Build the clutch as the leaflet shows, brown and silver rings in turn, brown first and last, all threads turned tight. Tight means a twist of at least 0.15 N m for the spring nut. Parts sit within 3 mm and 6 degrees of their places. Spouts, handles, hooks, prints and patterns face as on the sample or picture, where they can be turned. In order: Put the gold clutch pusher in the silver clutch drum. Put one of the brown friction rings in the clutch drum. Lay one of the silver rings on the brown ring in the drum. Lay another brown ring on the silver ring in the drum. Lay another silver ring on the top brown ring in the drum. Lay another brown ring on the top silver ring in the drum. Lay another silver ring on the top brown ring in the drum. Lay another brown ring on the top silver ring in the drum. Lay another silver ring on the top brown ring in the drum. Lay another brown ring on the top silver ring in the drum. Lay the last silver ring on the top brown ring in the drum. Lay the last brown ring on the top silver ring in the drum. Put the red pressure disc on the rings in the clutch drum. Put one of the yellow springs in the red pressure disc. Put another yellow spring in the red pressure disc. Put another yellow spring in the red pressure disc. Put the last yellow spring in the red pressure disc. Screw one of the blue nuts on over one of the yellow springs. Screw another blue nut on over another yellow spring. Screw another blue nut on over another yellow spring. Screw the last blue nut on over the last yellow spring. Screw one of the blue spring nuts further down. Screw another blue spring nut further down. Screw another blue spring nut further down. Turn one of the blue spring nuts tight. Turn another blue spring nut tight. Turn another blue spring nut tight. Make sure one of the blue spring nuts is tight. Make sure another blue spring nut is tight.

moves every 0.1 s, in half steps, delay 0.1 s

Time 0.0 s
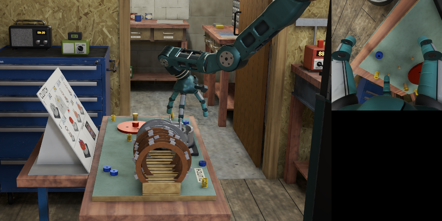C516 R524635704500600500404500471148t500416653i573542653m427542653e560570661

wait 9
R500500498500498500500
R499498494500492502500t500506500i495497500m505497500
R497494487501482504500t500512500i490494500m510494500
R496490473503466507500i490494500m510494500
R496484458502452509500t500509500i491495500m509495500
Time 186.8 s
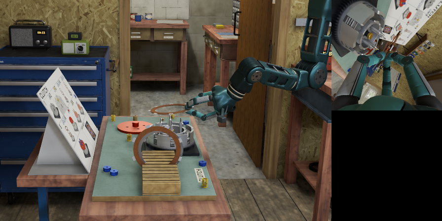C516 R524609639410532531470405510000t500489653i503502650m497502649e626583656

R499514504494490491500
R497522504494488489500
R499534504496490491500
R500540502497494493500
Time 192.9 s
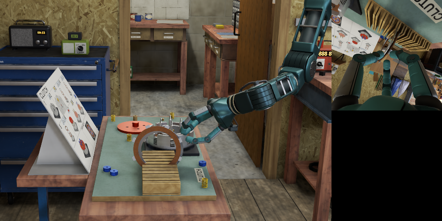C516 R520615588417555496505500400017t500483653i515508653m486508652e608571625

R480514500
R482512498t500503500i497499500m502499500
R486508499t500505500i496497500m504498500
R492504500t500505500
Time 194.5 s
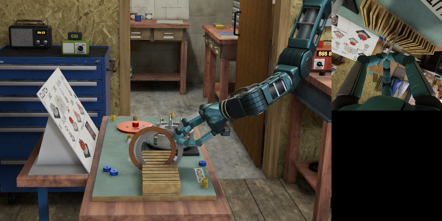C516 R515618588417555495506500400000t500492652i506504651m492505651e603568623

R499486504
R499468504
R503452507498502500500
R503438517492502498500t500528479i467481468
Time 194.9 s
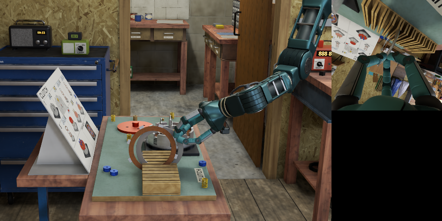C516 R514616588417556495506500400000t500492651i507504651m492505651e604568623

R501432533486504499500t500524484i472484475m529483475
R502436558472508498500t500521486i474485478m526485478
R502446578458510495500i476486481m523487481
R504466599444512494500t500525483i475486478m524486478
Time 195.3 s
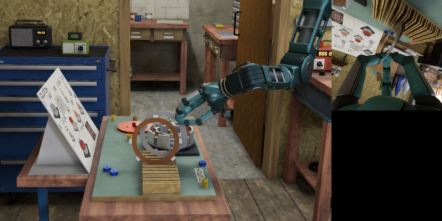C516 R515603594418556491503488401000t500490652i504503650m496503650e607573631

R506480606438514495500t500523485i477486479m523487480
R510494606436514495500t500526482i474485476m524486478
R513502603436514495500t500524485i477487480m522487481
R516510599436514495500t500526483i474485476m525486478
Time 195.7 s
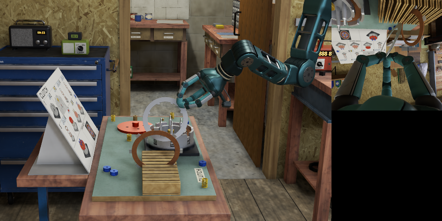C516 R516598615419553475493449415000t500490652i504502650m496502649e614580648

R516514597436516495500t500529480i471483472m527484474
R517520595435516497500t500530478i470483469m529483471
R517526594435516497500
R519532584442516496500i470483470
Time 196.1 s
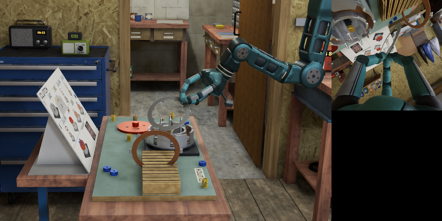C516 R519601635418541461483417448000t500490652i504502650m496502649e626583659

R518534571449516498500t500530479
R512530548464512498500
R506522528478506499500
R502512511490502500500
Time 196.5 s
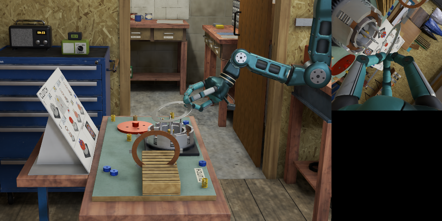C516 R523607650414528458477404483000t500490652i504502650m497502649e633583661

hold
hold
hold
R502502500500506502500
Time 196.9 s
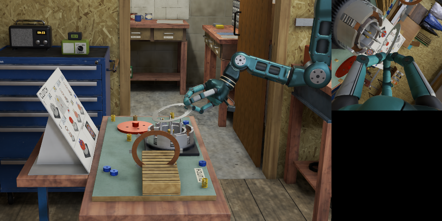C516 R523609651414526457477403487000t500490652i504502650m497502649e633583661

R502506498501510504500
R505516497503514507500
R505522497502516509500
R504532499501514506500
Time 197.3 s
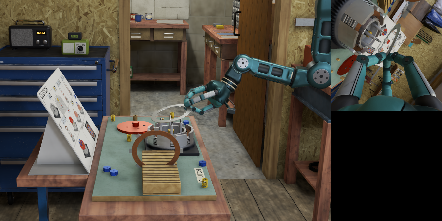C516 R523610651410524463479403488000t500490652i504502650m497502649e636583661

R502538500501508504500
R502540500
R500534500
R500524500
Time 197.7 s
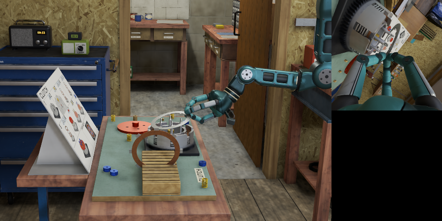C516 R524617651407521469481402488000t500490652i504502650m497502649e639583661

R500516500
R500512500
hold
R500502500
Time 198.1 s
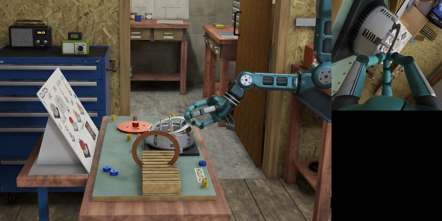C516 R523621651407521469481402488000t500490652i504502650m497502649e639583661

Rt500523485i476486479m523487480
R500496500t500508496i491495494m509495494
R500492500500500498500t500499500i501500500m499500500
R500490500502500490500t500499500
